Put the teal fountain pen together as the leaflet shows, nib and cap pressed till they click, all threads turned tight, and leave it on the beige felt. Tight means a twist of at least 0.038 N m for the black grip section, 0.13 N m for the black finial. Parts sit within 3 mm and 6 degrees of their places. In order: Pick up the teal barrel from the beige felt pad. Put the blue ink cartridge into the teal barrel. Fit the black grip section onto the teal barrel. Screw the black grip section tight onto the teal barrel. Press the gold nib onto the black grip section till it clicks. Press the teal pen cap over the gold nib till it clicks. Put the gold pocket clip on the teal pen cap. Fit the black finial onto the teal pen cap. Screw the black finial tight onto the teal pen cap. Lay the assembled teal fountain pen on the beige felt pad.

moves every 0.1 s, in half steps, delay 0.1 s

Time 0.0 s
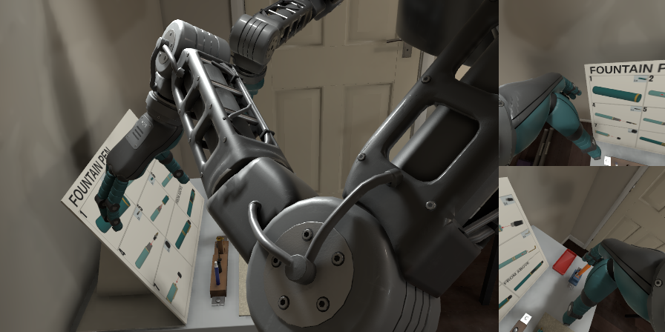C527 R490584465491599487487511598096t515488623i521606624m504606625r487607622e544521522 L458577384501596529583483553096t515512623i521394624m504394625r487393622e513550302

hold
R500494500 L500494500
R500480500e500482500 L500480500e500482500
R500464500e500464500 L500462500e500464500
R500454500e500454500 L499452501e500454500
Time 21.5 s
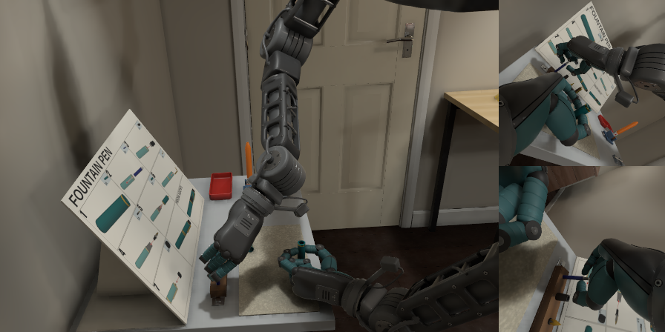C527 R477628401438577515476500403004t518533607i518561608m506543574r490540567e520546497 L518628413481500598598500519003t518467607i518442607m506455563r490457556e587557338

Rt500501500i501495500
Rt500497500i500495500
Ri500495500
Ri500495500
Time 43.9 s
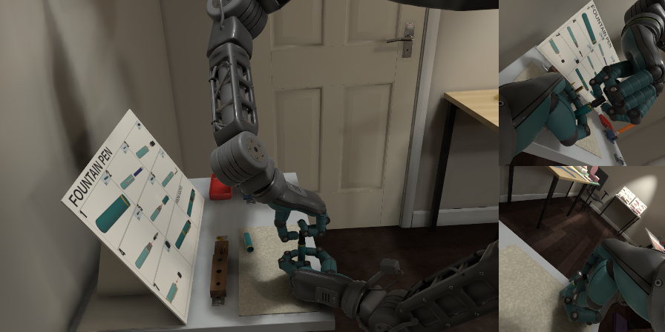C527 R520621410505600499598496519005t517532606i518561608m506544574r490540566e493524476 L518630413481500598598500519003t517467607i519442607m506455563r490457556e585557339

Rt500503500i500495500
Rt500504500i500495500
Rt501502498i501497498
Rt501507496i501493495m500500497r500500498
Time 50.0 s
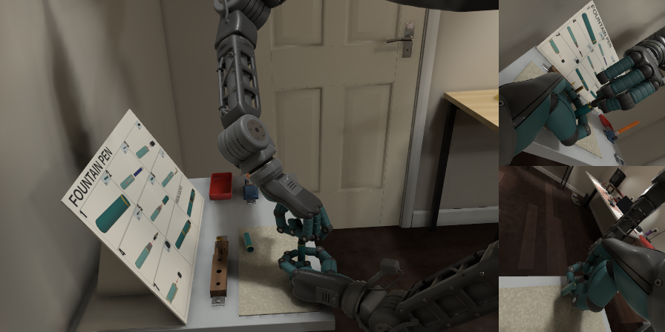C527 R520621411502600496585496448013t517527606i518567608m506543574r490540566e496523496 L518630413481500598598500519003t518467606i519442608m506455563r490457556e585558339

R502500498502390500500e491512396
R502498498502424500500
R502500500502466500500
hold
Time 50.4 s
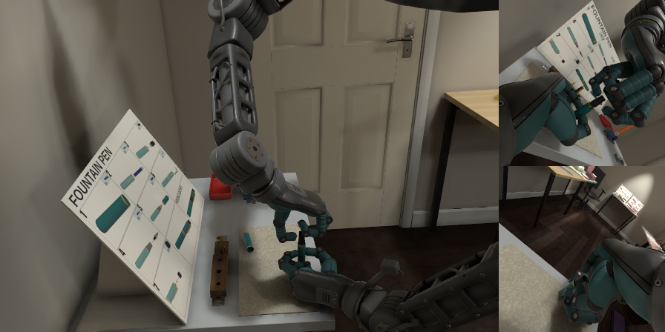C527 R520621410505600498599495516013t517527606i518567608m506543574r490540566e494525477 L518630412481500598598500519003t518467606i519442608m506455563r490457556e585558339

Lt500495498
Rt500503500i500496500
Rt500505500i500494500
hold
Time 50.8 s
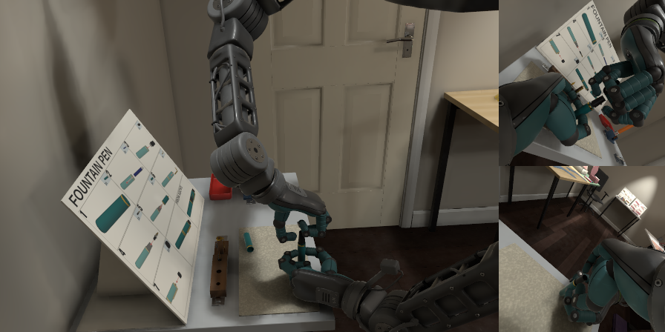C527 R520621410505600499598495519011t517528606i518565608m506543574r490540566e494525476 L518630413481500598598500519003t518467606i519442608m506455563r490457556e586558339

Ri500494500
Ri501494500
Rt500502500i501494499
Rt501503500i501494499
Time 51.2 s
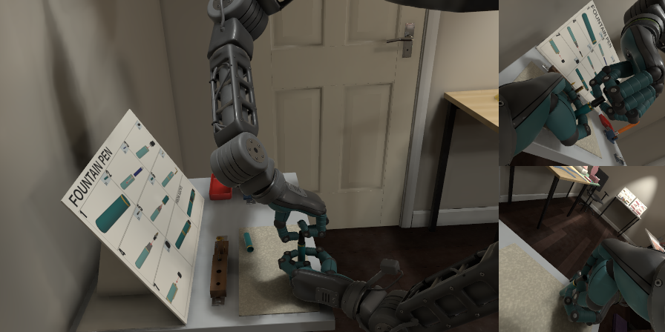C527 R520621410505600499598495519004t517532606i518558609m506543574r490540566e494525476 L518630413481500598598500519003t518467606i519442608m506455563r490457556e586558339

Rt500504500i500494500
Rt501503498i501496498m500500499r500500499
Rt501508495i502492494m500500497r500500497
R500500500500504500500t502513492i503488490m500500497
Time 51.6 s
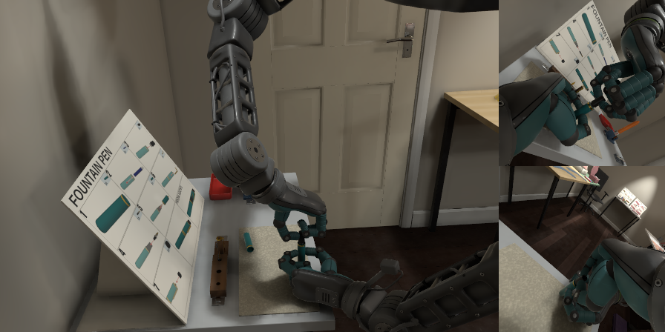C527 R520621410505600499598495519001t518533607i519555609m506543573r490540566e494525476 L518630413481500598598500519003t518467606i519442608m506455563r490457556e586558339

R498500500500536502500m500500497r500500497
R498500500498580502500t501514492i502486491m500500497r500500497
R497500505498606502500m500500497e522504610
R497500505498614500500m500500497r500500497
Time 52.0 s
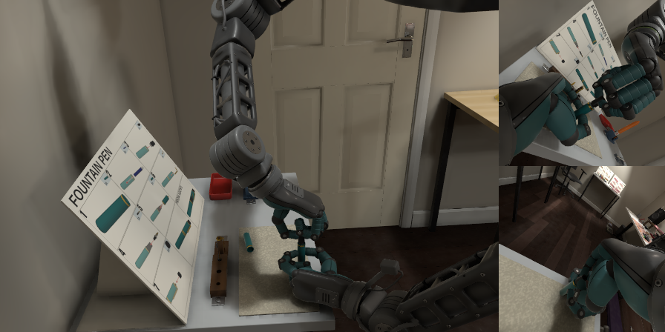C527 R520621410503600498600496492000t518534606i519555608m506543570r490540562e495526484 L518630412481500598598500519003t518467606i519442608m506455563r490457556e586558339

R496502503496604501500e529494595
R498502502496592503500m500500497r500501497e533500580
R499502504498584502500
R500502502498578500500m500500497r500501498
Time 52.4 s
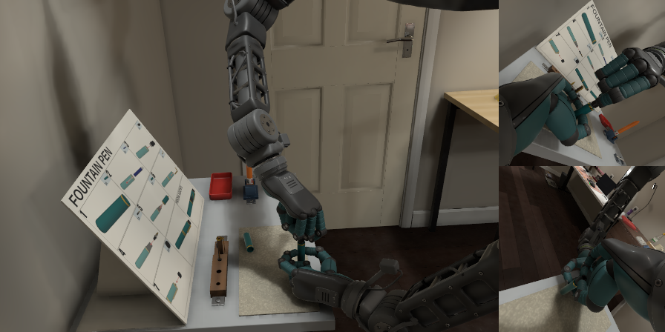C527 R519621410500600496569497427000t517534606i520555608m506544566r490541559e501525503 L518630413481500598598500519003t518467606i519442608m506455563r490457556e585558339

R500502502498574500500e577538561
R500500502498572502500
R503502504498574502500t503514492m500501499r500501499
R501502504498578502500
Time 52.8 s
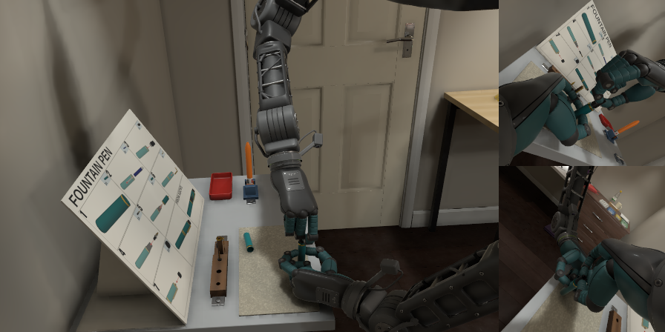C527 R519621410497600496521496402000t517534606i520555608m506544564r490542557e515532516 L518630413481500598598500519003t518467607i519442608m506455563r490457556e585557339

R499502506500580502500e633554521
R501502508501586504500e616546504
R501502506501592504500e621546485
R503502504499600504500
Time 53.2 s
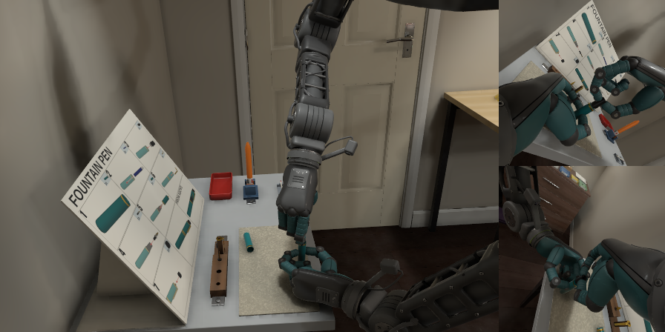C527 R519621411494600498458496410001t517534606i520555608m506544563r490543556e541544520 L518630413481500598598500519003t518467607i519442608m506455563r490457556e585558339

R507502503499608504500e646548436
R505502505501614504500
R505502503501616504500e601536397
R506502501500616502500
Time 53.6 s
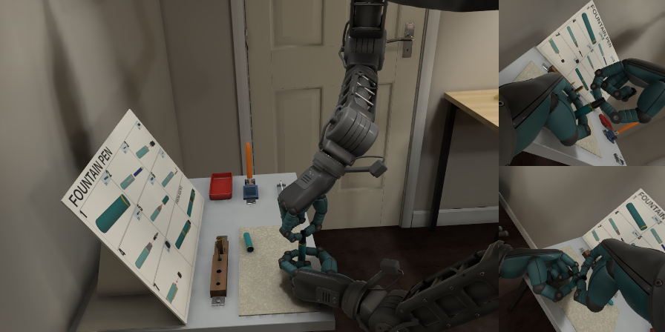C527 R519621412494600502407495465001t518534606i520555608m506544563r490543556e569553508 L518630413481500598598500519003t518467607i519442608m506455563r490457556e585558339

R504502501500614502500e568520370
R506502501502614502500
R506502499502616502500e538502356
R506500499502592502500t501507497i500492496
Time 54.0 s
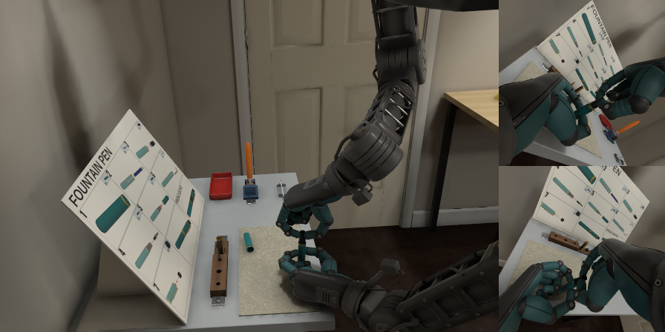C527 R520621412496600506410494544001t518534606i520556608m506544563r490543556e583558483 L518630413481500598598500519003t518467607i519442608m506455563r490457556e585558339

R506500499502546502500t500500501i500499500
R504502501502514500500t500498500i500502500
Rt500495501i500504500
Rt500490500i500511499m500499503r500499502
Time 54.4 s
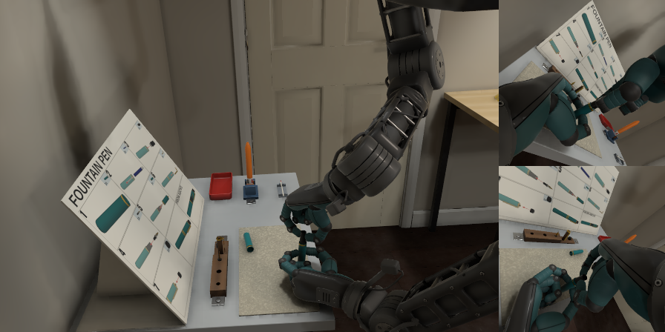C527 R520621412498600507429493570003t518533607i520557609m506544563r490543556e586557468 L518630413481500598598500519003t518467607i519442607m506455563r490457556e585558339

Rt500494500i498512499m500500506r500499505
Rt500498499i498507499m500499507r500498506
Ri498501500m500500506r500498506
R498498500500476500500t500501500m500500505r500499505
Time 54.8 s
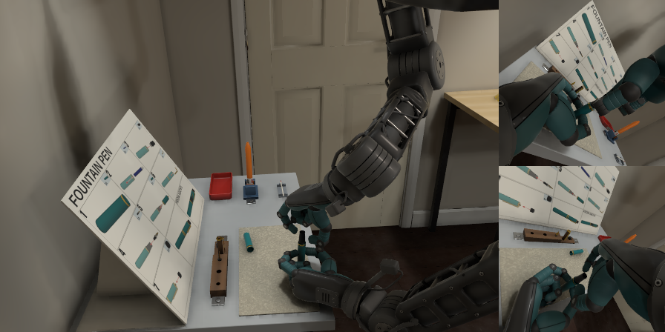C527 R520621412498600508429493570015t518526607i518568608m506544568r490541561e586557468 L518630413481500598598500519003t518467607i519442608m506455563r490457556e585558339

R496500503500432500500
R497500505502398498500m500500502e472502628
R499500504502388498500r500500501
R496500501502386498500m500500501
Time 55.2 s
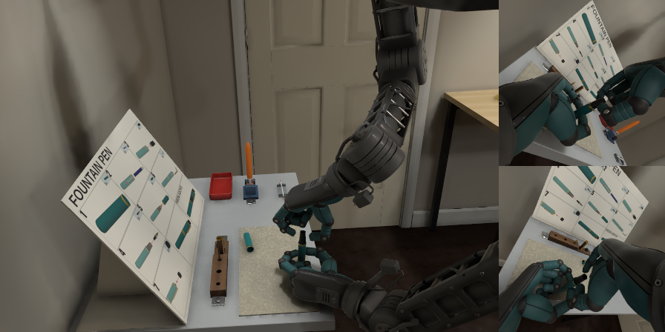C527 R520621412495600507403494525014t518527607i518567608m506544574r490540565e583558482 L518630413481500598598500519003t518467607i519442608m506455563r490457556e585558339

R498500498500386498500e419476628
R498500498500384498500
R496500499500384498500e380460600
R498500498499390496500
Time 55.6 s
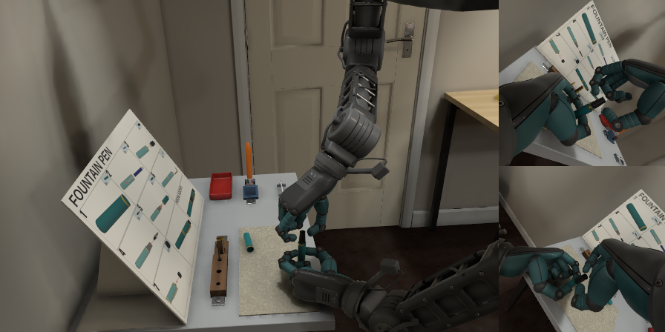C527 R519621412492600503416495446013t518527607i518567608m506544574r490540566e568553508 L518630413481500598598500519003t518467607i519442608m506455563r490457556e585558339

R498500498499398496500
R498500498499404496500
R498500498499414496500e380452511
R497498496499420496500e388454494
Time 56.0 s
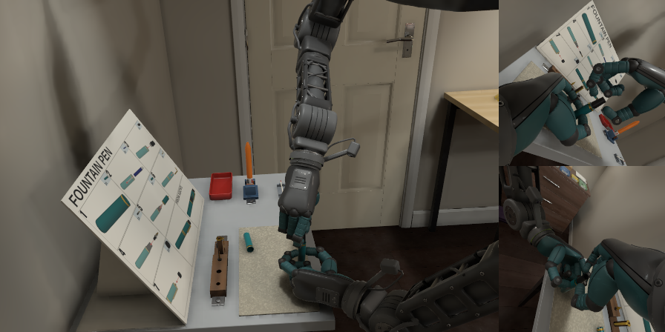C527 R519621411493600498473496404013t518527607i518567608m506544574r490540566e541544520 L518630413481500598598500519003t518467607i519442608m506455563r490457556e585558339

R503498495499424496500
R497498496502428498500
R498498498502430498500
R500500498501432496500e386430431
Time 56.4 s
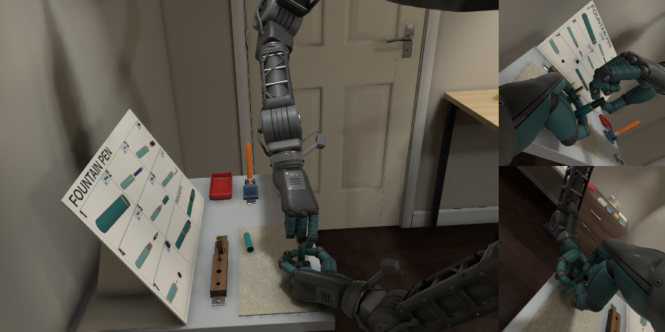C527 R519621411496600495525497403013t518527607i518567608m506544574r490540566e516533516 L518630413481500598598500519003t518467607i519442608m506455563r490457556e585558339

R498502500502432498500
R498500498502428498500
R502498498502424498500
R503498495501412496500
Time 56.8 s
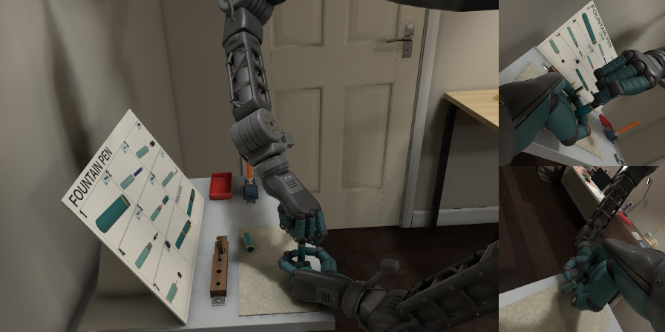C527 R519621411499600495569497428013t518527607i518567608m506544574r490540566e498522503 L518630413481500598598500519003t518467607i519442608m506455563r490457556e585558339

R504500497504398497500
R503500495502388498500
R504500497502388498500
R502500500504420499500e498510423
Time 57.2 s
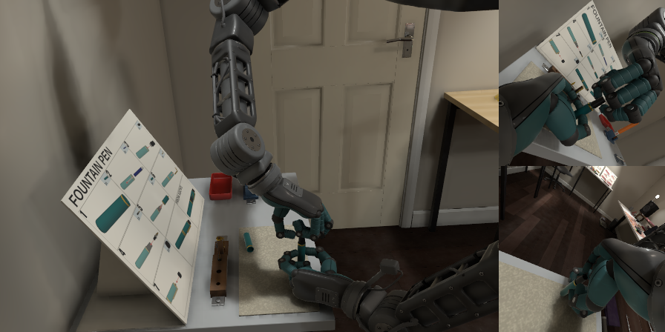C527 R520621410503600496598496483013t518527607i518567608m506544574r490540566e494524486 L518630413481500598598500519003t518467607i519442608m506455563r490457556e585558339

R500500500504462501500
hold
hold
R500500500500500510500
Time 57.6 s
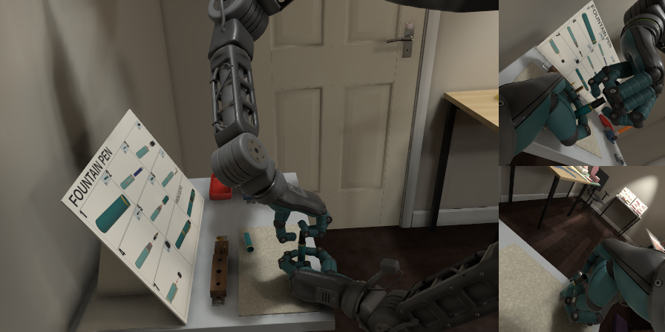C527 R520621411505600499598496519013t518527607i518567608m506544574r490540566e494525476 L518630413481500598598500519003t518467607i519442608m506455563r490457556e586558339

R500498500499500518500t500505500i500495500e498496512
R500498500498500514500
Ri501495500
Ri501495500
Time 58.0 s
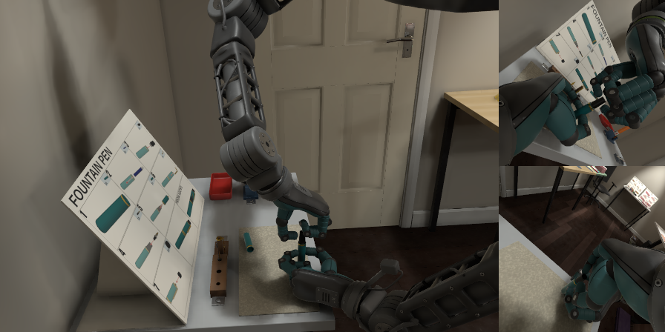C527 R520621410496600498598504519007t518531607i518563608m506544574r490540566e494525478 L518630413481500598598500519003t518467607i519442608m506455563r490457556e585558339

Rt500501500i501495500
Rt500502500i500495500
Rt500503500i500495500
Rt500504500i500500499
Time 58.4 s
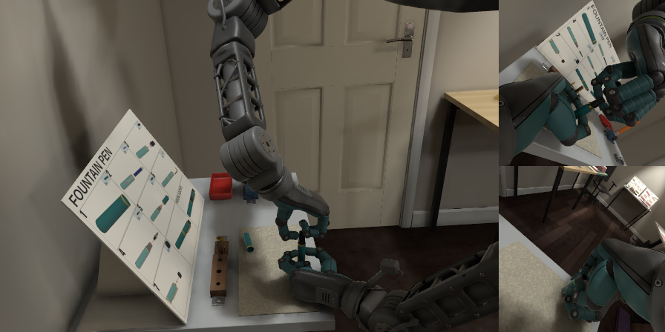C527 R520621410496600498598504519002t518533607i518558608m506544574r490540566e494525478 L518630413481500598598500519003t518467607i519442608m506455563r490457556e586558339

Rt500499499i500499499
Rt500504497i501494497m500500499r500500499
Rt501509494i502488494m500500497r500500497
Rt502513493i503486492
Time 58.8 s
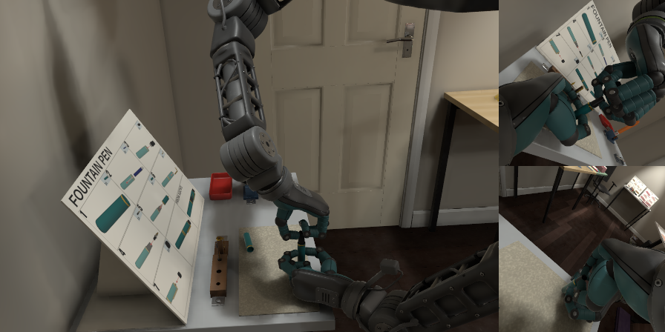C527 R520621410496600498598504519001t517534606i519556608m506544574r490540565e494525478 L518630413481500598598500519003t518467607i519442608m506455563r490457556e585558339

R500500500500508500500i503487492m500500497r500500497
R498500500498546500500t502513493i503486492m500500497r500500497
R496502503496588499500m500500497
R495502505496608499500m500500497r500500497e527506603
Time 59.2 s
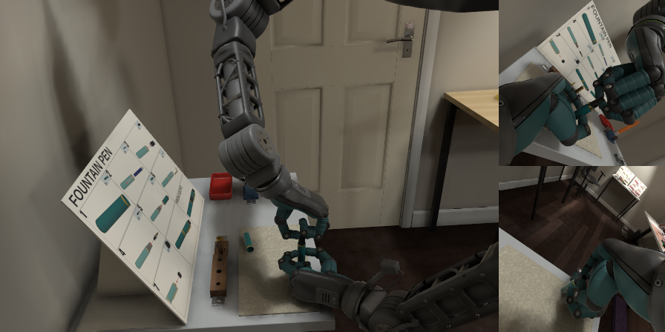C527 R520621410496600499600504498000t518535606i518556608m506544569r490540561e494525481 L518630412481500598598500519003t518467607i519442608m506455563r490457556e585558339

R496502503496612499500m500500497
R496502501494612499500i503486491m500500497r500501497
R498502502494610499500e577534603
R499502504494604499500t501513493m500500497r500501498e607552596
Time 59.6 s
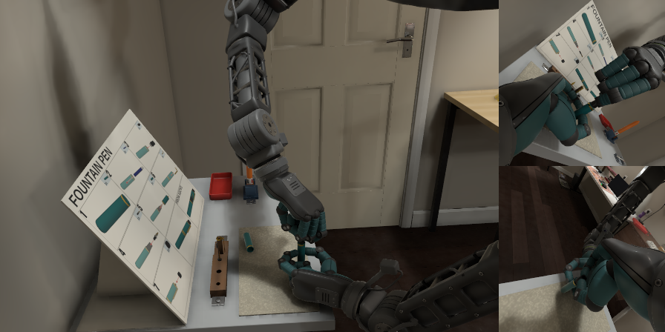C527 R519621410496600499568502427000t518535606i519556608m506544566r490541558e501527501 L518630413481500598598500519003t518467607i519442608m506455563r490457556e585558339

R503502506494600501500
R501502504496596501500
R501502504496592501500m500501499r500501499
R501502504496592501500
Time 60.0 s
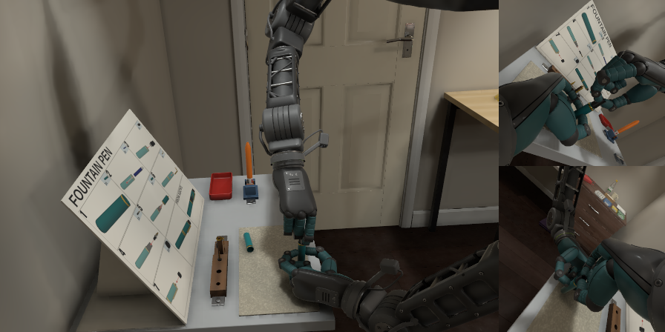C527 R519621411497600499513500401000t517535606i519556608m506544563r490541557e524537517 L518630413481500598598500519003t518467607i519442608m506455563r490457556e585558339

R501502506496592501500
R501502504496592503500
R503502504496596503500
R505502503496606501500
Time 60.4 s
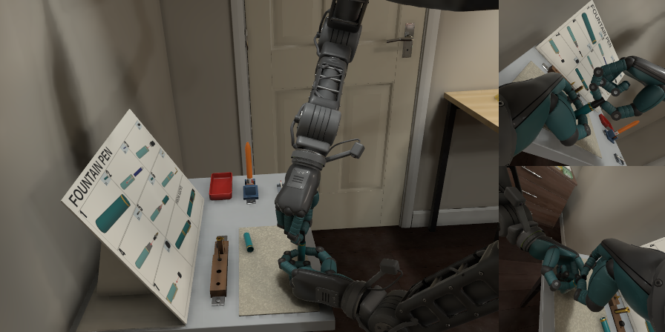C527 R519621411497600499450497413000t517535606i519556608m506545563r490542556e555548518 L518630413481500598598500519003t518467607i519442608m506455563r490457556e585558339

R505502505498614500500e660524399
R505502503498616500500
R505502503498590500500t501507497i501492496
R505502503500546502500t499500500i500499500
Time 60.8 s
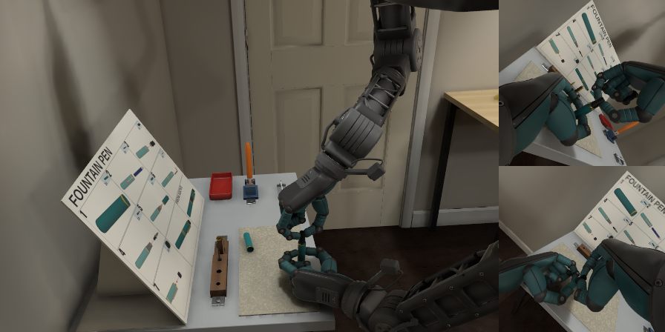C527 R519621412497600498402496482000t517535606i519556608m506545563r490542556e586553499 L518630413481500598598500519003t518467607i519442608m506455563r490457556e585558339

R501502504502514502500t500498500i500502500
Rt500495501i500504500
Rt500490501i499511499m500499503r500499502
Rt500494500i499511499m500499507r500499505
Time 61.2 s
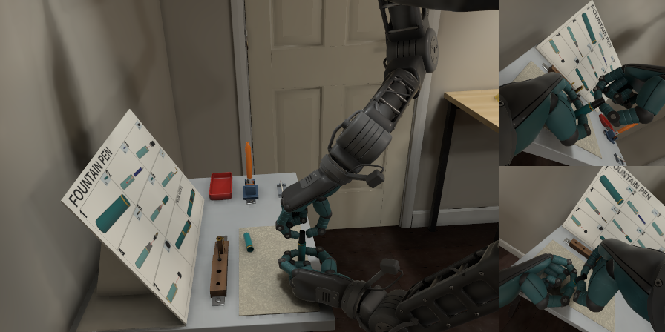C527 R520621412496600499400496494006t517531607i518560608m506545563r490542556e592553491 L518630413481500598598500519003t518467607i519442608m506455563r490457556e585558339

Ri499506499m500498507r500499505
Rm500500506r500499506
R500500500500476500500t500501500i500498500m500500505r500499505
R498500498502432500500e438498579
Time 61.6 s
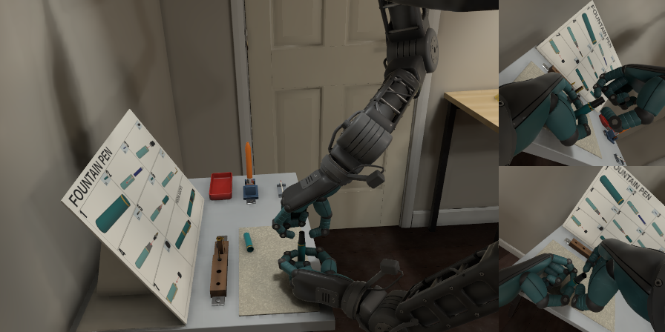C527 R520621412496600499400496492014t517527606i517568607m506543571r490540563e592553491 L518630413481500598598500519003t518467607i519442608m506455563r490457556e585558339

R494500501504400501500r500500502
R494498501504388501500e358484610
R497498496504390501500r500500501
R498500498504400499500
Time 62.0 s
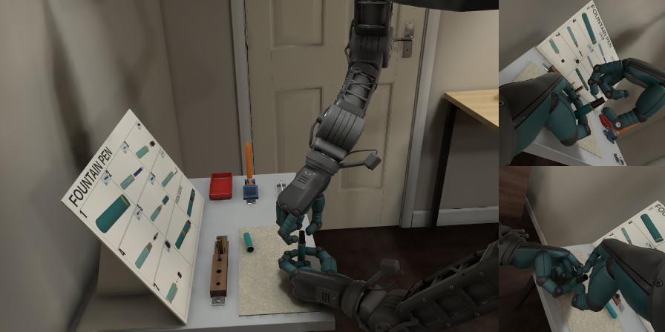C527 R519621412495600500429496430012t517528607i517566607m506543574r490540565e573552510 L518630413481500598598500519003t518467607i519442608m506455563r490457556e585558339

R500500498502406500500
R500500498502408498500
R500500498504408497500
R498498498504408499500
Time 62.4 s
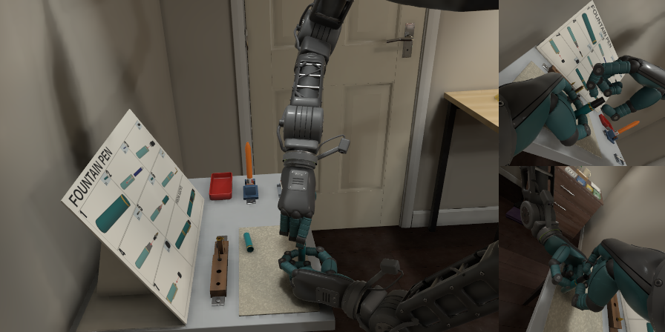C527 R519621411495600499480498402012t517528606i517566607m506543574r490540566e541544519 L518630413481500598598500519003t518467607i519442608m506455563r490457556e585558339

R500498498504408499500
R500500500506406499500
R500500498506402499500
R501500496506396499500
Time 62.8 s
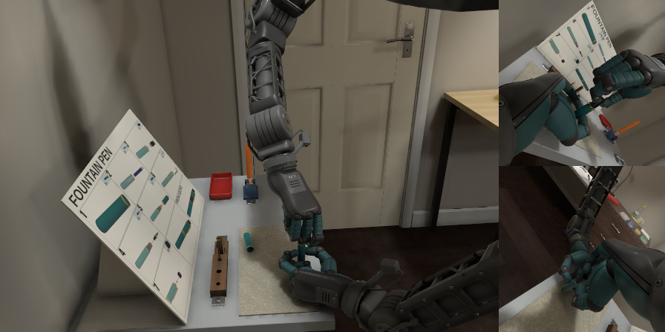C527 R519621411494600499552502415012t517528606i517566607m506543574r490540566e512532512 L518630413481500598598500519003t518467607i519442608m506455563r490457556e585558339

R506498497506392497500
R506498497506388497500
R506498497506386499500
R504498497506390501500
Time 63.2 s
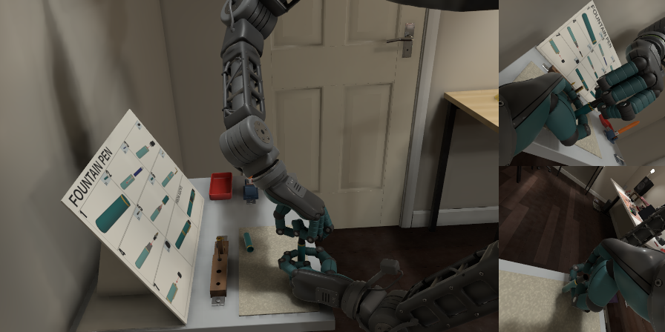C527 R519621411495600498597504476012t517528606i517566607m506543574r490540566e499528494 L518630413481500598598500519003t518467607i519442608m506455563r490457556e585558339

R504500499504426499500
R500500500
R500500502502494500500
hold
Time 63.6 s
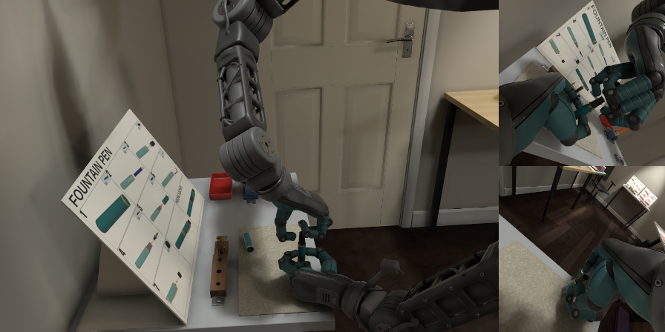C527 R520621410496600498598504518012t517528606i517566607m506543574r490540566e496528480 L518630413481500598598500519003t518467607i519442608m506455563r490457556e585558339

Rt500504500i500496500
Rt500505500i500495500
hold
Ri500495500
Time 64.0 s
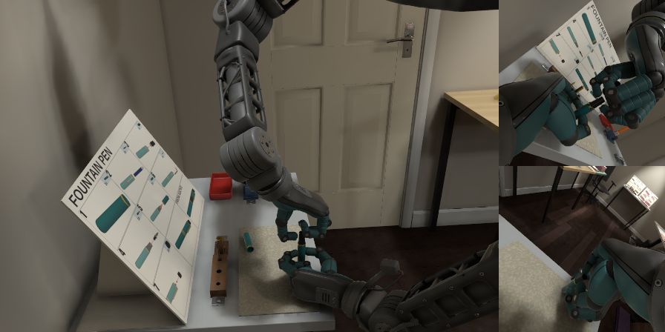C527 R520621410496600498598504519007t517531607i518563608m506543574r490540566e496528479 L518630413481500598598500519003t518467607i519442608m506455563r490457556e585558339

Rt500501500i500495500
Rt500502500i500495500
Rt500503500i500495500
Rt500503500i500497500
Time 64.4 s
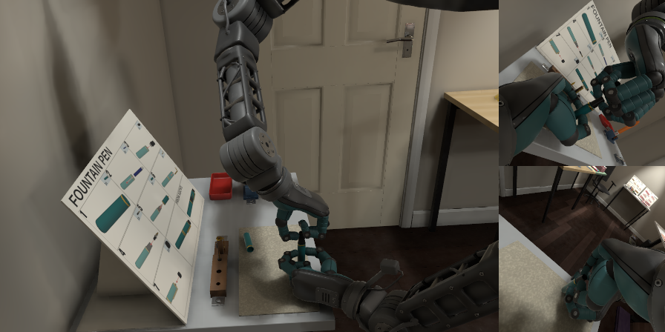C527 R520621410496600498598504519002t517534607i518558608m506543574r490540566e496528479 L518630413481500598598500519003t518467607i519442608m506455563r490457556e585558339

Rt501500499i501498499
Rt501506496i501493496m500500498r500500498
Rt502511493i503489492m500500497r500500497
Rt502513493i503487492m500500497r500500497
R500500500500504500500t501513493i500486491m500500497r500500497
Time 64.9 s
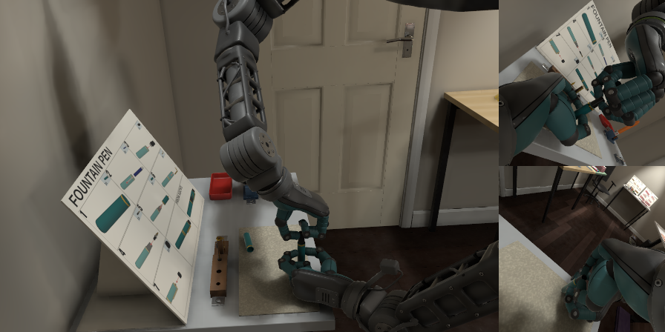C527 R520621410496600498598504519000t518535606i519557608m507543573r490540565e496528479 L518630413481500598598500519003t518467607i519442608m506455563r490457556e585558339

R498500500498540498500m500500497r500500497
R496500501495584497500t502513493m500500497r500500497e517506578 L500500500
R493502505495608497500m500500497r500500497 L498500502
R492502503495614497500
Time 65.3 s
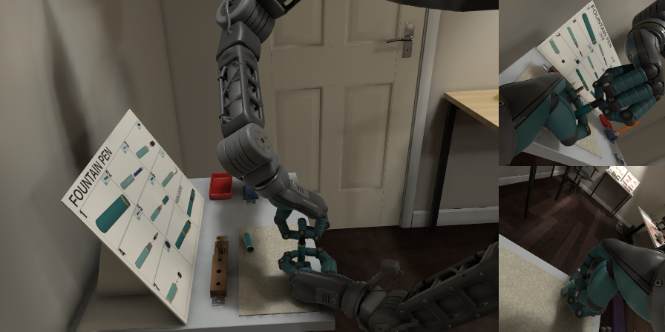C527 R520621410497600498599503490000t517535606i521556608m507543568r490540560e498528487 L518630413481500598598500519003t518467607i519442608m506455563r490457556e585558339

R494502501495614497500i500486491m500500497r500501497
R494502503495612497500 L498500498
R494500503497604496500e586534583
R496500503497596496500m500501498r500501499e613552571
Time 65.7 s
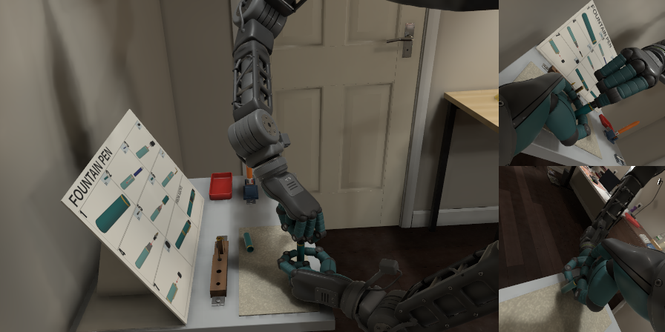C527 R518621411498600499561500421000t517535606i520557608m507543565r490541557e507530507 L518630413481500598598500519003t518467607i519442608m506455563r490457556e585558339

R499502504498594498500 L502502498
R499502504500592502500
R499502504500592502500m500501500r499501500
R501502504500594502500
